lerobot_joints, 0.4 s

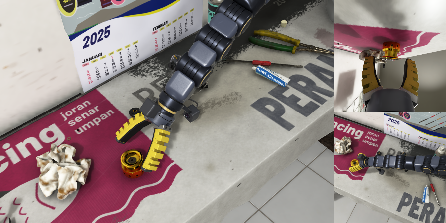R joints -1 35 -11 1 -27 7 26, 705 210 47, 75 19 -64, -25 97 0, 61. Camera 785 619 564, -23 -66 -72, -92 39 -6
{"j1.pos": -1.2, "j2.pos": 34.9, "j3.pos": -10.8, "j4.pos": 1.4, "j5.pos": -26.6, "j6.pos": 7.3, "j7.pos": 25.8, "grip.pos": 69}

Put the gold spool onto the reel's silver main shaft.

{"j1.pos": -5.3, "j2.pos": 37.8, "j3.pos": -8.2, "j4.pos": -2.9, "j5.pos": -17.3, "j6.pos": 9.8, "j7.pos": 13.7, "grip.pos": 67}
